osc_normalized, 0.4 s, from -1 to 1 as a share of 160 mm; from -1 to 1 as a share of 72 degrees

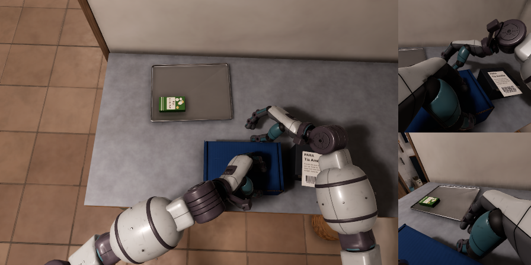R 1013 -167 68, -15 64 -75, 97 23 0, 24, tips 21 36 153, 30 80 155, 6 80 154. L 836 -171 112, -9 -62 -78, -99 11 3, 55, tips 21 -21 154, 30 -96 155, 7 -97 154. Base. Camera 633 12 1044, 35 0 -94, 3 -100 1

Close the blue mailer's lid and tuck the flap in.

[0.045, -0.037, 0.064, -0.013, -0.014, -0.013, 0.59, 0.000, 0.000, 0.000, 0.000, -0.006, 0.000, 0.000, 0.000, 0.000, 0.007, 0.012, 0.094, 0.002, -0.005, -0.001, 0.26, -0.001, -0.049, -0.001, 0.000, 0.044, 0.000, 0.005, 0.028, 0.001, 0.000, 0.000, 0.000]
